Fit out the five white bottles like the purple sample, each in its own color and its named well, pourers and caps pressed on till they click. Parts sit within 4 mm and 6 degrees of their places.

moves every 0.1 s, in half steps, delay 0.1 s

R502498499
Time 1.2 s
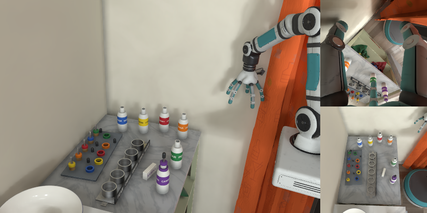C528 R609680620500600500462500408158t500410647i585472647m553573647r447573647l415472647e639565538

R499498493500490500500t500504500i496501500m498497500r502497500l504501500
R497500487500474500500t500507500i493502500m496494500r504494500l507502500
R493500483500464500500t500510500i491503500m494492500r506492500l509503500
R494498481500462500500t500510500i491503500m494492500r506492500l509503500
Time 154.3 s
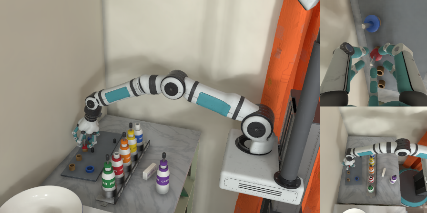C528 R413736592473596509526516405046t500470646i529490646m519526646r482526646l471490647e519636555

R503522501t500504501i496502500r502497501l505502500
R503510501t500504500i496501500m498497500r502497500l505502500
Rt500504500i495501500m497496500r502496500l505502500
R503498501t500505500i495501500m497496500r503496500l505501500
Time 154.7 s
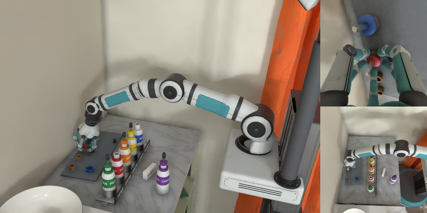C528 R412741593473596509526516405038t500474647i525492646m517523647r484522647l477493647e518640555

Rt500505500i495501500m497496500r503496500l505501500
Rt500505500i500500499m497496500r503496500l501500500
Rt500499500m499499500r503496500
Ri501500500r502498500
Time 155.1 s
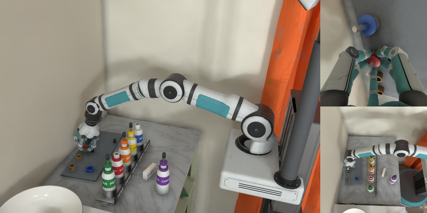C528 R412741593473596509526516405030t500478647i523493647m514520647r487518647l479493648e518640556

Rt500507497i491503497m494492496r505494496l511503495
R503494501t500514494i483505493m490486492r508489492l518506491
R503474501i483505492m490486491r509488491
R503448498i484505492
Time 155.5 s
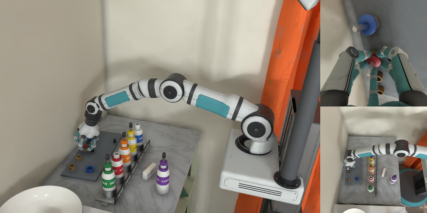C528 R412740593473596509526516405027t500479647i522493646m513519647r488517646l481494647e518640555

R512422489m490486491
R523410477499500498500i484506491r508487492
R539414458t500512494i483506491m489485491r509487492l517505491
R553430444499500496500t500513493i482506490m489484490r509486491l518505490
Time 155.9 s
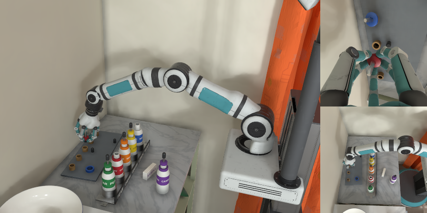C528 R416724589473596509526516405026t500479647i521493646m513518647r488517646l481494647e522628553

R562444435t500514493i480507489m488483489r511485490l520506489
R565456428499500496500t500515492i479507488m487482487r512484489l521506488
R567460427
R568460426497500495500
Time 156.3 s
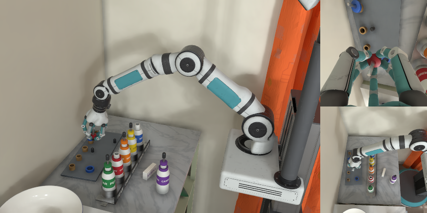C528 R429712574475596509526515405026t500480646i521493646m513519647r488517646l481494646e531607546

R568460426l521507488
R567462427497500495500
R567462427
R568462429499500496500
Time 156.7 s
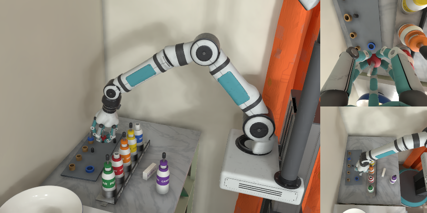C528 R443704557477597507526513404026t500480646i521493646m513518646r488517646l481494646e543593538

R568468429499500496500
R563478432497500495500
R546498451498500497500i479508488
R527514472
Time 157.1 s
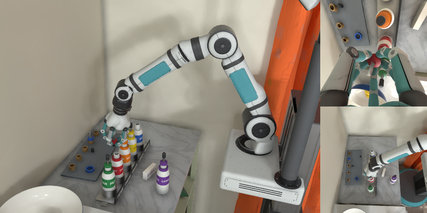C528 R457699542479598507527512404026t500480646i521493646m513519646r488517646l481494646e555584531

R512514489
hold
hold
hold
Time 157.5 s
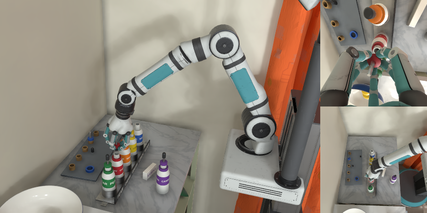C528 R459701540480598507527512404026t500480646i521494646m513519646r488517646l481494646e557583530

R501508502501500502500
R502520503504500502500i479508487r511485490
R502520503
R501514502
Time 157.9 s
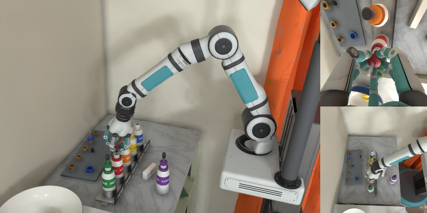C528 R459704540479597508527514405026t500480646i521494646m513519646r488517646l481494646e556584529

R503512501
R504514502
R504516502
R503516501
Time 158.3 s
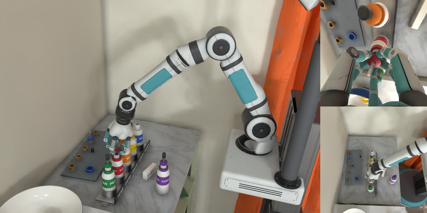C528 R459708540479597508527514405026t500480646i521494646m513519646r488517646l481494646e554585530

R503518501
R503522501
R503520501
R504520502500500500500
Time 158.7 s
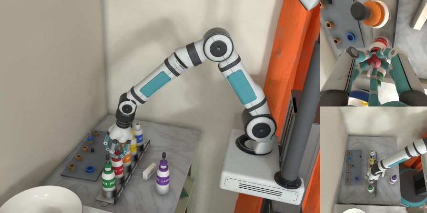C528 R459711540478597508526514405026t500480646i521494646m512519646r488517646l481494646e552586530

R504522502
Ri480506489m488482489r512484489
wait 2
R504514502t500508496i489503495m494491495r506492495l511503494
R504508502t500501500i500501500m499500500r500500501l501500500
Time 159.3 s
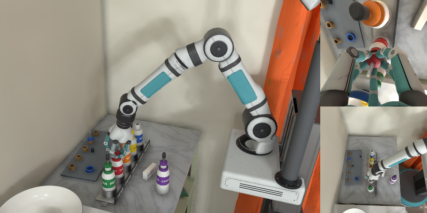C528 R459711540478597509526515405026t500480646i521493646m512519646r488516646l481494646e551586530

R503506501t500499500i501500500m500501500r500501500l499500500
R503502501
R503500501t500499499m500500499r500500499
R504492502i501500500m501500500r499501500l499500500
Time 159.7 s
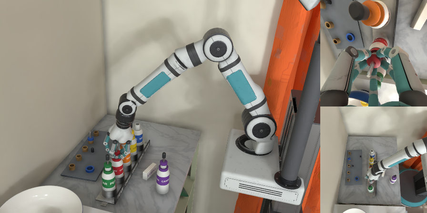C528 R459711540479597509527514405030t500478647i523493646m513520646r487518646l479494647e552586530

R504470502t500497500i503499500m502503500r498503500l497499500
R502444503t500497500m502503500l497499500
R499418506m502502500
R493408515500498500500t500498500m501500500l497499500
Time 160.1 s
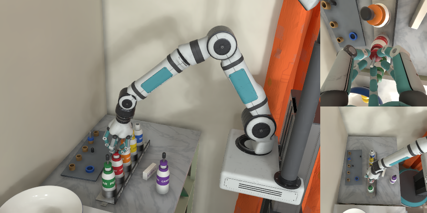C528 R459703540479597508527514405035t500475646i525492646m515523646r485520646l476493647e555584529

R472442544499490496500
R451488570500482493500
R441528580500478490500r500501500
R444548577500476490500
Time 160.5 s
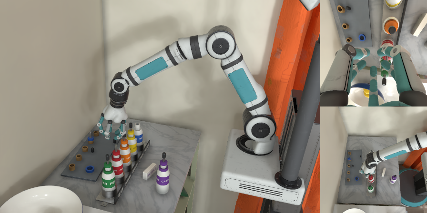C528 R451694551481598506536513408037t500473646i525492646m516522646r485521646l474492647e554585533

R449556577500476493500
R450554576501478494500
R449554577501480494500
R447556575500480493500
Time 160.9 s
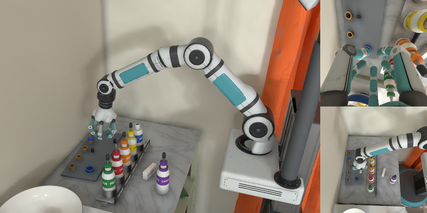C528 R439707567488599504552510415037t500473646i525492646m516522646r485522646l474492647e538598541

R447558575500478493500
R448558572501478494500
R455556565502482496500
R461556556501488497500
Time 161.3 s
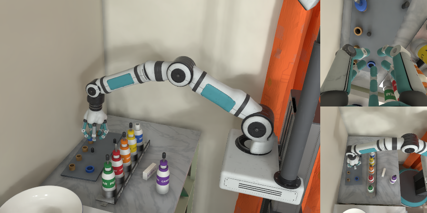C528 R427720583493600502566506425037t500473646i525492646m516522646r485522646l474492647e524620551

R472552541502492499500
R485546525
R495526511
hold
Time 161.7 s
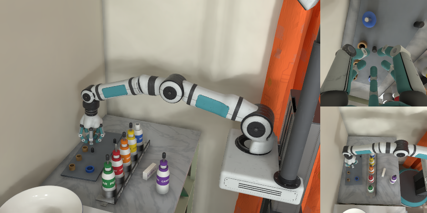C528 R422731591495600502570505428037t500473646i525492646m516522646r485522646l474492647e518641556

R502498499
hold
hold
R503498501
R503504501t500502500i499500500m499498500r500499500l503500499
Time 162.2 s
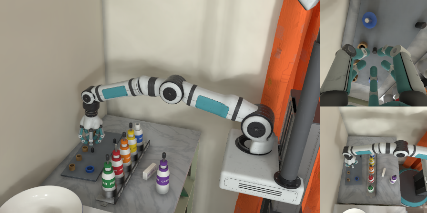C528 R421732591494600502570506428037t500473646i525492646m516522646r485522646l474492647e518642556

R504522499t500504500i496501500m498496500r502497500l506501499
R504538499l505501500
R504546499t500504500i496501500m498496500r502497500l504501500
R504542499t500504500i496501500m497497500r502497500l504502500
